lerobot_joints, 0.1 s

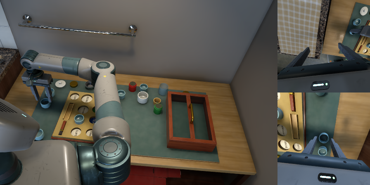R joints 81 10 -87 76 -99 89 88, 665 8 66, 0 -1 -100, 38 92 -1, 60. L joints 99 42 -82 90 -83 104 -130, 648 276 280, 0 0 -100, 0 -100 0, 128. Torso joints 687. Base. Camera -227 -185 1015, 64 -24 -73, -27 -96 8
{"right_j1.pos": 81.0, "right_j2.pos": 10.5, "right_j3.pos": -86.9, "right_j4.pos": 76.3, "right_j5.pos": -99.2, "right_j6.pos": 89.4, "right_j7.pos": 88.2, "right_grip.pos": 47, "left_j1.pos": 98.7, "left_j2.pos": 41.9, "left_j3.pos": -81.9, "left_j4.pos": 90.2, "left_j5.pos": -83.5, "left_j6.pos": 103.8, "left_j7.pos": -130.4, "left_grip.pos": 100, "t1.pos": 686.9, "forward.pos": 0.0, "left.pos": 0.0, "turn_left.pos": 0.0}

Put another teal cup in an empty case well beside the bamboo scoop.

{"right_j1.pos": 80.6, "right_j2.pos": 10.5, "right_j3.pos": -87.1, "right_j4.pos": 76.3, "right_j5.pos": -99.5, "right_j6.pos": 89.1, "right_j7.pos": 88.2, "right_grip.pos": 47, "left_j1.pos": 98.7, "left_j2.pos": 41.9, "left_j3.pos": -81.9, "left_j4.pos": 90.2, "left_j5.pos": -83.5, "left_j6.pos": 103.8, "left_j7.pos": -130.4, "left_grip.pos": 100, "t1.pos": 686.9, "forward.pos": 0.0, "left.pos": 0.0, "turn_left.pos": 0.0}
